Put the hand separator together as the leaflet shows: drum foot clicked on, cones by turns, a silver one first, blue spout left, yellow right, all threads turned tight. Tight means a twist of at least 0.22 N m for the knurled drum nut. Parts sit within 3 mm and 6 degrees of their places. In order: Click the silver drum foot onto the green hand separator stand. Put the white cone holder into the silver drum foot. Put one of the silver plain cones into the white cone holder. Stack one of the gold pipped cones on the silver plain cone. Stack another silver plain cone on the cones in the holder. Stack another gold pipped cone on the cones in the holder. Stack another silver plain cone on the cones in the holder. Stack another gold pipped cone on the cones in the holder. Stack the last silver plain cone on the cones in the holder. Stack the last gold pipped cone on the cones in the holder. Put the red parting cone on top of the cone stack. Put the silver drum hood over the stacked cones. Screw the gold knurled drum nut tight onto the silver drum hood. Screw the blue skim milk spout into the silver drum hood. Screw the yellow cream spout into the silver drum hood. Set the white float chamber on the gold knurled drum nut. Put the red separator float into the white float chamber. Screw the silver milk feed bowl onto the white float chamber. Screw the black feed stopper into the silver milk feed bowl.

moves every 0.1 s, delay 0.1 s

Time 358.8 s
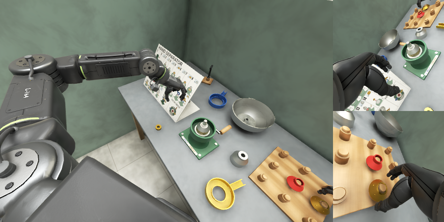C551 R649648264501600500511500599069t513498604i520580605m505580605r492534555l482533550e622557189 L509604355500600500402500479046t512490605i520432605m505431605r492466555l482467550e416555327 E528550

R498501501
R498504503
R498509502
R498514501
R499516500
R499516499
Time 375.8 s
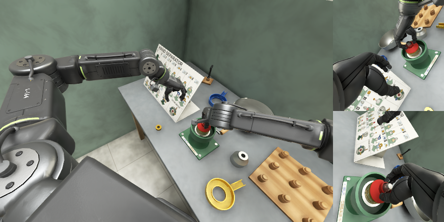C551 R543623336505600500510500599025t513520605i520558605m505558605r491534550l482534545e599558270 L509604355500600500402500479046t512490605i520432605m505431605r492466555l482467550e416555326 E528550

hold
hold
hold
hold
R501499498
R502499498
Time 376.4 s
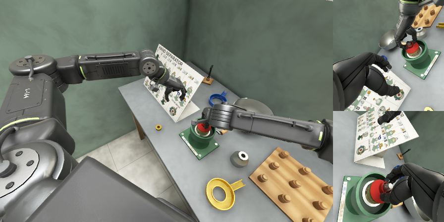C551 R543623335505600500510499599025t512520604i520558606m505558605r491535550l482534545e600558270 L509604355500600500402500479046t512490605i520432605m505431605r492466555l482467550e416555326 E528550

hold
Rt501506499m500496499
hold
hold
R501493498
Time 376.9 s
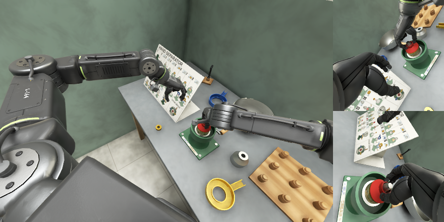C551 R544623335505600500510499599025t513520604i520558606m505558606r491535550l482534545e600558270 L509604355500600500402500479046t512490605i520432605m505431605r492466555l482467550e416555326 E528550

R501487498
R501483498
R500484499e500488501
R500489499
hold
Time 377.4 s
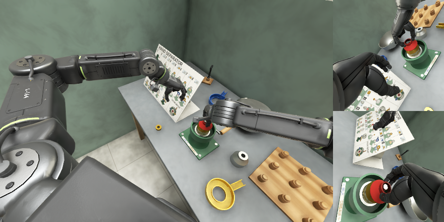C551 R544618335505600500510499599025t513520604i520558606m505558606r491535550l482534545e600556269 L509604355500600500402500479046t512490605i520432605m505431605r492466555l482467550e416555326 E528550

hold
hold
R500501499501500503500
R500503500502500505500
R500509500501500505500
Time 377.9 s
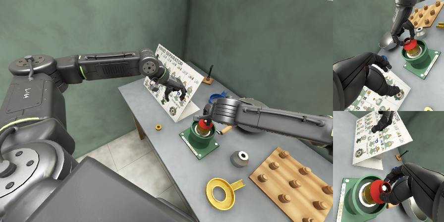C551 R544617335503600501510499599025t513520604i520558606m505558606r491535550l482534545e601554269 L509604355500600500402500479046t512490605i520432605m505431605r492466555l482467550e416555326 E528550

R500513499
R500515498
R500513498
R500508499501500500500
hold
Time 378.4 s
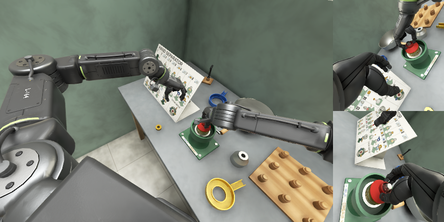C551 R543623336500600501510499599025t513520604i520558606m505558606r491535550l482534545e601559268 L509604355500600500402500479046t512490605i520432605m505431605r492466555l482467550e416555326 E528550

hold
hold
R501499498500499500500t500504499i500498499m500497499
Rt500501500i500499500m500499500
Rt500499500i500501500m500501500
R500498499t500499500i500502500m500502500
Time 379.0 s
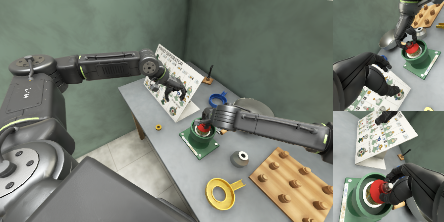C551 R543623336499600501509499600027t513519604i520558606m505558606r491535550l482534545e601559268 L509604355500600500402500479046t512490605i520432605m505431605r492466555l482467550e416555326 E528550

R500490499t500498500i500503500m500503500
R500479499t500497500i500503500m500503500
R502466498t500493500i500508500m500508500r500500501l500500501e504479498
R505459495t500489500i500511500m500511500r500498503l500499502e507474495
R514465490t500491500e513478487
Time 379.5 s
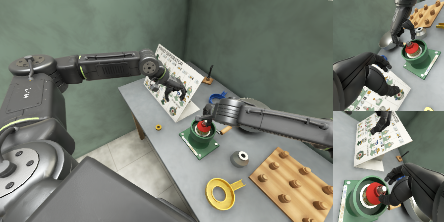C551 R544615336500600502509498600038t513514604i520565606m505565606r491535550l482534546e602556268 L509604355500600500402500479046t512490605i520432605m505431605r492466555l482467550e416555326 E528550

R524479483r500499503l501499502e521486478
R535498477t500498500l501499502e526497470
R542513473r500500502l500500501e529506464
R544525471499500500500r500500502l500500501e527511462
R543530471l500500501
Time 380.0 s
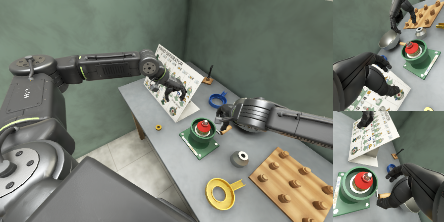C551 R557611327499600502509498600052t512507604i520572606m505572606r492533554l482532549e611551258 L509604355500600500402500479046t512490605i520432605m505431605r492466555l482467550e416555326 E528550

R541534472
R540535473
R538538473499501500500
R537539475e510514469
R535540477
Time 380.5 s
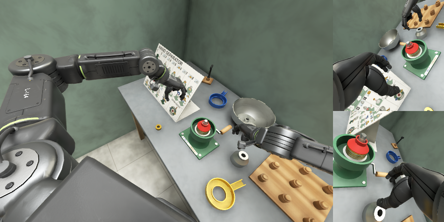C551 R575626316499600501510499600052t512507604i520572606m505572606r492534555l482532550e621557240 L509603355500600500402500479046t512490605i520432605m505431605r492466555l482467550e416555327 E528550

R532539479
R524533483499500499500
R515525488
R507514494
hold
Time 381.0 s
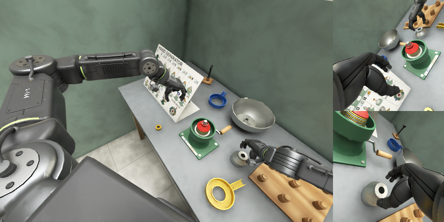C551 R586642308500600500510500600052t512507604i520572606m505572606r492534555l482532550e623564230 L509604355500600500402500479046t512490605i520432605m505431605r492466555l482467550e416555327 E528550

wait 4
R499499500
hold
R499499500
hold
hold
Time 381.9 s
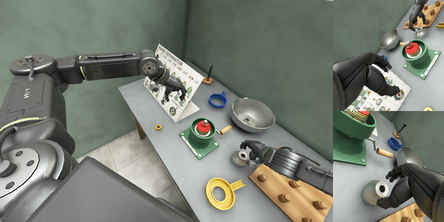C551 R587643308500600500510500599052t512507604i520572606m505572606r492534555l482532550e623565229 L509604355500600500402500479046t512490605i520432605m505431605r492466555l482467550e416555327 E528550

hold
R500505501
R500511502
R500515501
R499514500
R499509499
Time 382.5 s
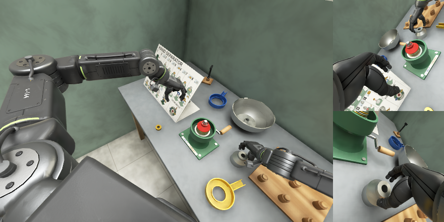C551 R587647309500600499510501599052t512507604i520572606m505572606r492534555l482532550e623567231 L509604355500600500402500479046t512490605i520432605m505431605r492466555l482467550e416555327 E528550

hold
hold
hold
Rt500503500i500498500m500497500 L496510499500497500500
R501500499501499500500t500509500i500492500m500491500 L491521499500493500500
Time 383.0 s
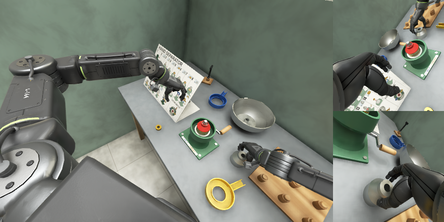C551 R587649309500600500510500599052t512507604i520572606m505572606r492534555l482532550e622568231 L509604355500600500402500478046t512490605i520432605m505431605r492466555l482467550e416555327 E528550

Rt500512500i500489500m500488500 L485537498500489500500
Rt500507500i500492500m500492500 L480548498500485500500
Rt500505500i499498500m500497499 L477555498500483500500
Rt501510498i499497499m500497498r500500498l500501499 L477558497501482500500
Rt501515497i499495499m500494498l501500498 L477558497501482500500
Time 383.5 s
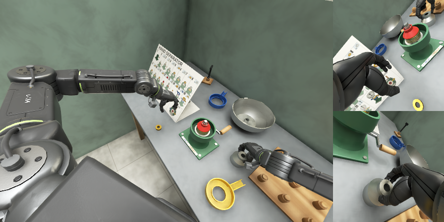C551 R587649309500600500509500600036t512515605i520564606m505563606r492534555l482532550e622568231 L502624355500600499409500459046t512490605i520432605m505431605r492466555l482467550e412560323 E528550

Rm500494498r500500497 L477558497501482500500
Rt501514497i499491499m500491498l501501498 L477557498500482500500
R499497499r500500498l501500498 L478554498500483500500e501521495
R499488499r500500498 L482544498501486500500
R499476500t501515497r500500498l500500498e503484500 L487532498501490500500
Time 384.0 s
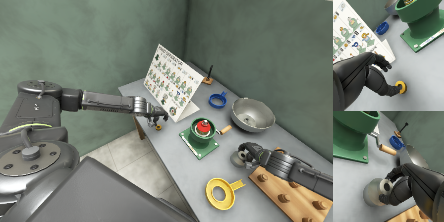C551 R587648309500600500509500600033t513517604i520563606m505562605r492533552l483533547e622568231 L492649354500600499423500436046t512490605i520432605m505431605r492466555l482467550e410570320 E528550

R496461502 L492517499501494500500
R492449504i499493498r500500498l500500498 L496507499
R485442508
R480441511499500500500e499472513
R474443515t500515497r500501498l500501499e496471522
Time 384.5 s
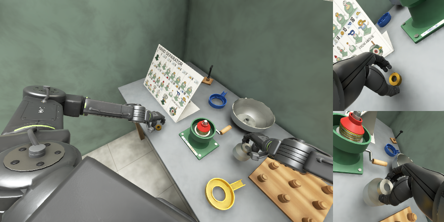C551 R583629311500600501509499600033t513516604i520563605m505562605r492533549l482533544e624559230 L489656354500600500428500430046t512490605i520432605m505431605r492466555l482467550e410574319 E528550

R470446517e492472527
R466449520e489474531
R463452521e485476535
R460456523e481476538
R458459525500501500500
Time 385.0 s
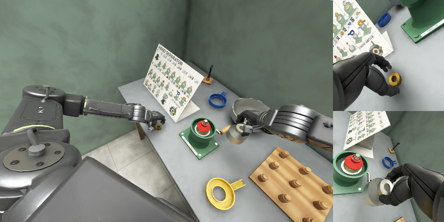C551 R569605320500600500509500600033t512516604i520563605m505562605r492534548l482534543e620547242 L489655354500600500428500431046t512490605i520432605m505431605r492466555l482467550e410573318 E528550

R454466527r500501499l500501499
R453473528
R455488527
R460504523e470502536
R472524515t501515497r499501500e477511527
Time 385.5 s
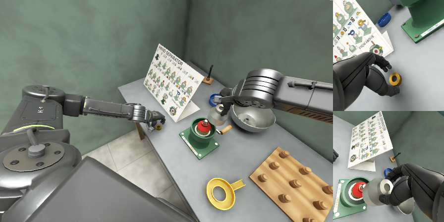C551 R549594333500600499510501599033t512516604i520563605m505562605r492535547l482535542e608539261 L489655354500600500428500431046t512490605i520432605m505431605r492466555l482467550e410573318 E528550

R485539508
R496541502
R500533499
R501520498
hold
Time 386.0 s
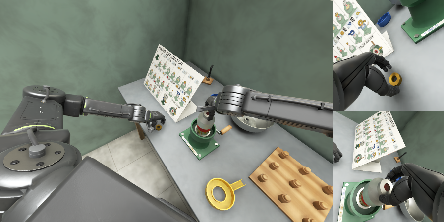C551 R543609336500600499510501599033t512516604i520563605m505562605r491536547l482535542e601547269 L489656354500600500428500431046t512490605i520432605m505431605r492466555l482467550e410573318 E528550

hold
hold
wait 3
R501499498
R502499497
hold
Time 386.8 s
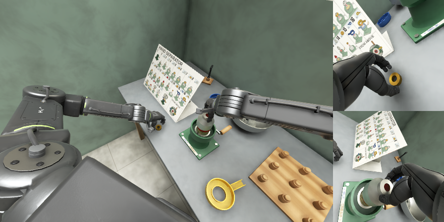C551 R543610336500600500510500599033t512516604i520563605m505562605r491536547l482535542e601548269 L489656354500600500428500431046t512490605i520432605m505431605r492466555l482467550e410573318 E528550

hold
hold
hold
R500508499500500499500 L500505499
R499518499500500498500 L500510499
R499525499e495512506 L501513500
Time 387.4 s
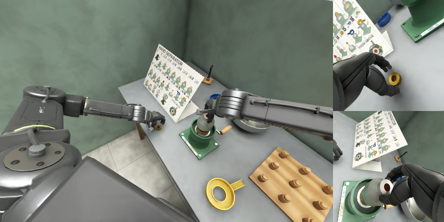C551 R544612336501600499510500599033t512516604i520563605m505562605r491536547l482535542e601549269 L489657354500600500428500430046t512490605i520432605m505431605r492466555l482467550e410574318 E528550

R500525499 L501511500
R501522498 L500507500
R501517498501500500500
R500509498
hold
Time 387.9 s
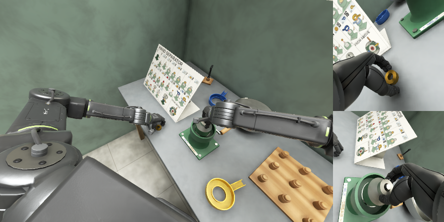C551 R544622336502600500510500599033t512516604i520563605m505562605r491536547l482535542e600554270 L489661354500600500428500431046t512490605i520432605m505431605r492466555l482467550e412576318 E528550

hold
hold
R501500499t501508499i500497500m500496499 L501499498500499500500t500495500i500506500m500506500
R501500499500499500500t500501500i500500501m500499500 Lt500489500i500511500m500511500
Rt500499500i500501500m500501500 Lt500491500i500508500m500509500
R500498499t500499500i500502500m500502500 L500499499t500494499i499502499m500503499l500500499
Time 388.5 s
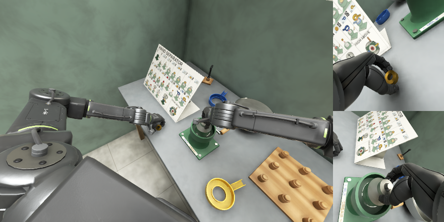C551 R544622336502600500510500600035t512515605i520564606m505563605r491536547l482535542e600555270 L489661354500600500429500430033t513484605i520439606m505438606r492466555l482467550e412576319 E528550

R500489498t500498500m500502500 Lt501491498i499504499m500504499r500500498l500500498
R501478498t500498500i500503500m500503500
R504467496t500491500i500507500m500508500r500500502l500499502 Lm500505499r500500497l501500498
R508464491t500493500i500506500m500507500r500499503l500498504e509477491 L500497499i500505499m500505498l501500498
R520472481r500498506l500499503e519480480 L501488499500499501500r500500498
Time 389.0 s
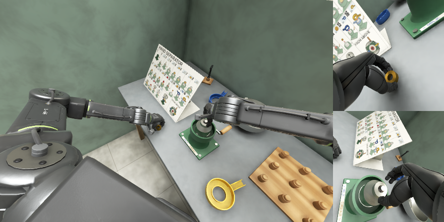C551 R544614335502600500509500600046t512510605i520569605m505569606r491536548l482534543e601552269 L489661354500600500429500430028t513481604i520440605m505440605r492466553l483467548e412576318 E528550

R531485470500500501500l501499505e529487468 L502476498t500492498r500500498l500500498
R540501462r500500503 L507461496500498500500m500504499r500500498l500500498
R543514459r500500502 L512450494500497500500
R542527460r500500502 L520445492500497500500r500500498l500500498
R538535464499501501500l500500501 L526445490500497500500
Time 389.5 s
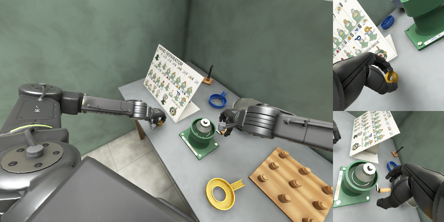C551 R559612322501600501509499600052t512507605i520571605m505572605r491534554l482533549e613548255 L492646353500600500431500428028t513481604i520441605m505440605r492467550l483467545e409572319 E528550

R531543471l500500501e517523466 L534449488500497500500
R524546477r500500501e510523476 L539452486500497500500r499499499l500499499
R515542485e504520488 L542456485500496500500
R508532491500500500500 L545459484500496500500e538499523
R502518496 L548464482500496500500e544499524
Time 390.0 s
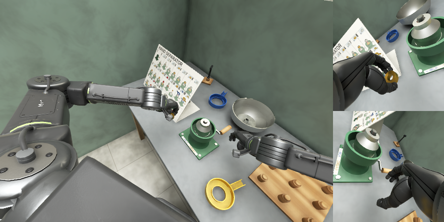C551 R570631311500600500510500599052t512506605i520571605m505572605r491534555l482533550e620557241 L508624348500600500435500424028t513481604i520441605m505440605r491466548l482466544e416568324 E528550

R500507498 L551467481500497500500r500499499l500499499e552496524
L553472480500497500500e559489523
L554476480500497500500e563478521
L553485480500497500500e564470517
L548494482500497499500e560468511
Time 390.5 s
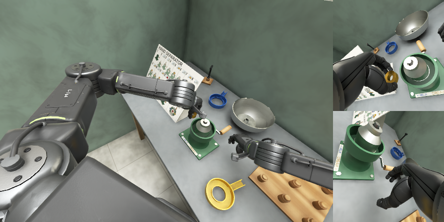C551 R571634311500600500510500599052t512506605i520571605m505572605r491534555l482533550e620560240 L531612340500600500439500421028t513481604i520441605m505440605r492465547l482465543e439565335 E528550

L534504487e545477505
L519511492e527484502
L507510496501499500500
hold
L499500499500500500500
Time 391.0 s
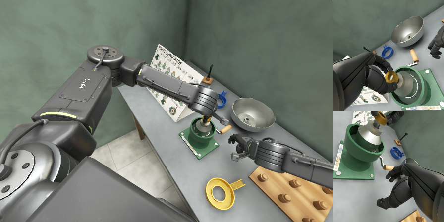C551 R571633311500600500510500599052t512506605i520571605m505572605r491534555l482533550e620560240 L543614336500600500441500419028t513481604i520441605m505440605r492465547l482465543e457554338 E528550

hold
hold
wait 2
R499500500 L498500500
R498500500
hold
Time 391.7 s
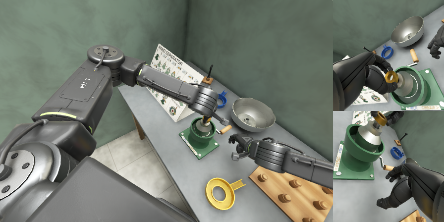C551 R571633311500600500510500599052t512506605i520571605m505572605r491534555l482533550e620560240 L543614336500600500441500419028t513481604i520441605m505440605r492465547l482465543e457554338 E528550

hold
hold
L499501499501500499500
L499502498e501498500
L499502498e502496500
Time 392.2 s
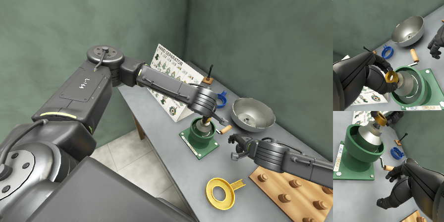C551 R570633311500600500510500599052t512506605i520571605m505572605r491534555l482533550e620560241 L543614336501600501441501419028t513481604i520441605m505440605r492465547l482465543e457555338 E528550

L500500499500500499500
hold
hold
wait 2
L499501499
L499502499
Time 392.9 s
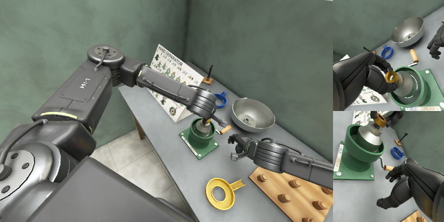C551 R570634311500600500510500599052t512506605i520571605m505572605r491534555l482533550e620560241 L543615336501600501441501419028t513481604i520441605m505440605r492465547l482465543e457554338 E528550

L499503499
L499503499
L499504499
L499504499
L499499499
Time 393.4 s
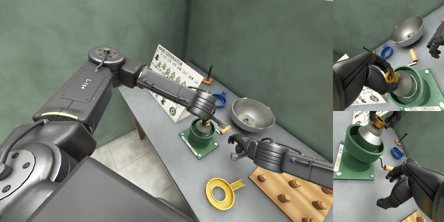C551 R570634311500600500510500599052t512506605i520571605m505572605r491534555l482533550e620560241 L543617336502600501441501419028t513481604i520441605m505440605r492465547l482465543e457555338 E528550

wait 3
Lt501492499r500499499
hold
Lt501495499i499503499m500503499r500499500
L497500497500500501500t500498500i500501500m500501500r500500501e502497500
L495500495t500501500i500499500m500499500r500501501e502493500
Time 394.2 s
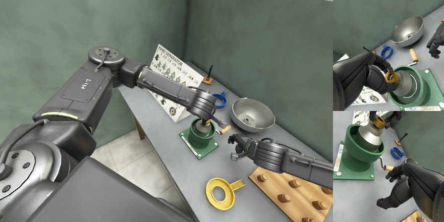C551 R570634311500600500510500599052t512506605i520571605m505572605r491534555l482533550e620560241 L543616336501600501441501419028t513481604i520441605m505440605r492464547l482465543e457555338 E528550

L493500491t500502500i500499500m500499500r500501500e502491500
L493500488t500503500i500499500m500499500e502491501
L499501482t500504500m500500499e513489499
L506501478499500501500t500507500i499499500m500500499r500500502l500500501e520486499
L505501475t500508500i499498500m500501499r500500503l501502502e522484498
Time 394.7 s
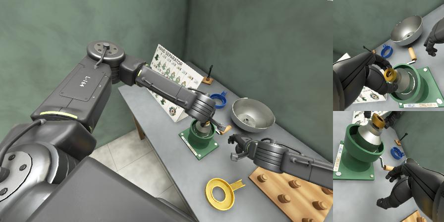C551 R570634310500600500510500599052t512506605i520571605m505572605r491534555l482533550e620560240 L542617332501600501442501419040t513483604i521432606m506429606r492465547l482465543e458551337 E528550

L499500476t500507500i499496499r500501503l500501504e518483497
L491499479i500496500m499508499r500501505l500501503e508481498
L484500485m498510499e502482498
L476500494m498510499r500500504l500500503e490487499
L472500504m498507499r500500502
